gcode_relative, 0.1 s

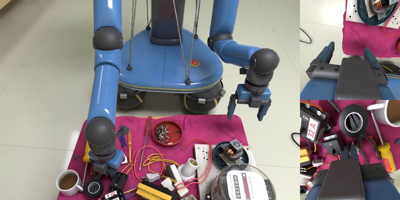R 651 -149 21, 0 0 -100, -31 -95 0, 8. L 437 300 100, 9 2 -100, 0 -100 -2, 94. Camera 988 13 732, -69 -6 -72, -9 100 0

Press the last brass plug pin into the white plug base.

T1 G91 G1 X0.0 Y0.0 Z0.0 A0.0 B0.0 C0.0 S19.2
